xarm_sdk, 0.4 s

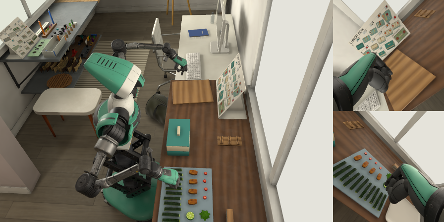R 364 -446 1057, 0 -1 -100, 99 17 0, 0, tips 21 44 80, 18 48 125, 6 43 74, -10 40 66, -22 39 60. L 366 449 1057, 1 0 -100, -99 17 -1, 0, tips 21 -44 81, 17 -46 124, 6 -43 74, -10 -40 66, -22 -38 60. Base. Camera 486 -1142 2214, -12 72 -69, 99 9 -7
right.set_servo_cartesian([364.4, -446.1, 1057.2, 179.8, 0.4, 99.8])
right.set_gripper_position(0)
right.move_thumb(21.1, 43.8, 80.3)
right.move_index(17.6, 47.7, 124.5)
right.move_middle(5.9, 43.1, 74.3)
right.move_ring(-10.2, 40.5, 66.3)
right.move_little(-22.4, 38.8, 59.8)
left.set_servo_cartesian([366.2, 449.5, 1057.0, -179.5, -0.1, -99.9])
left.set_gripper_position(0)
left.move_thumb(21.5, -44.0, 80.6)
left.move_index(17.4, -46.5, 124.1)
left.move_middle(6.1, -43.3, 74.3)
left.move_ring(-10.2, -40.1, 66.5)
left.move_little(-22.3, -38.5, 60.2)
base.move(0.0, 0.0, 0.0)

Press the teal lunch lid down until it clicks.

right.set_servo_cartesian([363.6, -448.3, 1051.5, 180.0, 0.7, 99.9])
right.move_thumb(21.7, 44.3, 81.1)
right.move_index(17.6, 48.4, 124.5)
right.move_middle(5.8, 43.3, 74.9)
right.move_ring(-9.9, 40.5, 66.7)
right.move_little(-22.0, 38.6, 60.3)
left.set_servo_cartesian([366.5, 449.8, 1056.8, -179.5, 0.0, -99.9])
left.move_thumb(21.4, -44.2, 80.7)
left.move_index(17.4, -48.5, 125.1)
left.move_middle(6.0, -43.0, 74.3)
left.move_ring(-10.1, -40.1, 66.7)
left.move_little(-22.7, -38.6, 60.4)
base.move(0.0, -0.1, 0.0)
